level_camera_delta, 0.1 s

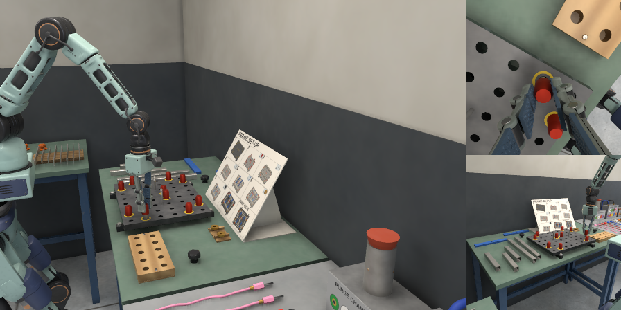R -298 562 1281, 0 100 0, -42 0 -91, 23. Base. Camera 1454, 0 29 96, 100 1 0

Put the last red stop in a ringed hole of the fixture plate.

R500509500500500500477
